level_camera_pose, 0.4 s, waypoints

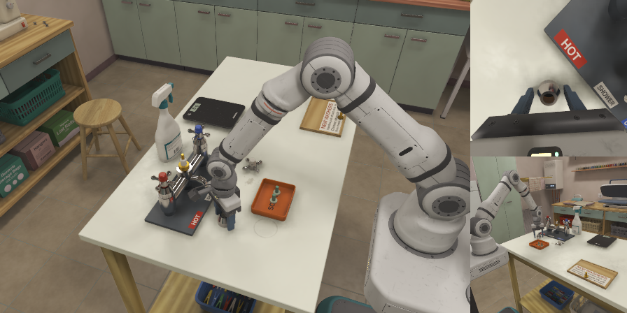R -44 883 724, -1 100 0, -52 0 85, 61. Base. Camera 900, -1 66 75, 100 1 0
R489721431499600500448500585061 B500500500

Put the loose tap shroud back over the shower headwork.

R489721431499600500448500585039 B500500501
